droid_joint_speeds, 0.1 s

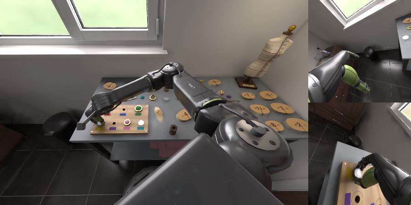R joints 82 21 -96 102 -131 61 -119, 482 37 33, -1 0 -100, 86 52 0, 28, tips 15 25 124, 24 67 125, 6 67 125, -10 43 56, -22 42 51. L joints 114 76 -70 99 88 -98 22, 424 419 361, 0 0 -100, -100 0 0, 96, tips 15 12 123, 21 -106 124, 4 -106 125, -13 -107 122, -28 -104 102. Torso joints 317. Base. Head -35 49. Camera 85 -42 522, 53 -38 -76, -57 -82 0

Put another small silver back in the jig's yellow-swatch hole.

[0.00, 0.00, 0.00, 0.00, 0.00, 0.00, 0.00, 0.62, 0.000, -0.022, 0.001, 0.002, 0.014, 0.001, 0.000, 0.025, 0.000, 0.001, -0.013, 0.021, 0.000, 0.000, 0.000, 0.00, 0.00, 0.00, 0.00, 0.00, 0.00, 0.00, 0.00, 0.000, 0.000, 0.000, 0.000, 0.000, 0.000, 0.000, 0.000, 0.000, 0.000, 0.000, 0.000, 0.000, 0.000, 0.000, 0.000, 0.000, 0.000, 0.00, 0.00, 0.00]
